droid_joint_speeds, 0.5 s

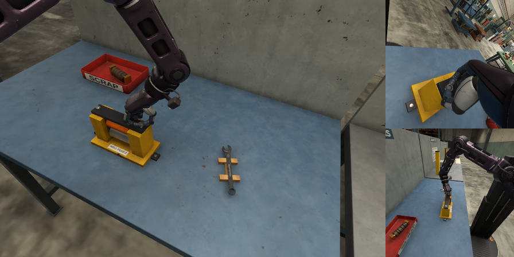R joints 18 119 -121 92 31 64 8, 9 -503 122, 0 -1 -100, 76 65 -1, 3, tips 14 28 90, 15 48 92, 6 38 53, -8 35 47, -18 35 43. Torso joints 740. Base. Camera -327 -205 573, 34 -60 -72, -84 -54 5

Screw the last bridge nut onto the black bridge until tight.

[0.31, 0.27, -0.28, 0.52, 1.03, -0.53, 0.28, 1.00, -0.002, -0.012, 0.004, -0.002, 0.011, 0.005, 0.000, 0.000, 0.000, 0.000, 0.000, 0.000, 0.000, 0.000, 0.000, 0.000, 0.000, 0.000, 0.000]
